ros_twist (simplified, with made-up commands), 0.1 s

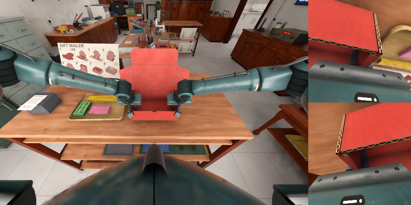R 516 -121 42, 43 0 -90, 1 100 0, 9. L 517 119 42, 45 0 -90, 0 100 0, 9. Base. Head 0 46. Camera 110 0 480, 70 0 -71, 0 -100 0

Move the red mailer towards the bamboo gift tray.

right_twist: {linear: {x: 0.001, y: 0.014, z: -0.051}, angular: {x: 0.00, y: 0.00, z: 0.00}}
right_gripper: {position: 0.000}
left_twist: {linear: {x: -0.009, y: 0.026, z: -0.053}, angular: {x: 0.01, y: 0.02, z: 0.04}}
left_gripper: {position: 0.000}
cmd_vel: {linear: {x: 0.000, y: 0.000}, angular: {z: 0.00}}
head: {pan: 0.00, tilt: 0.00}
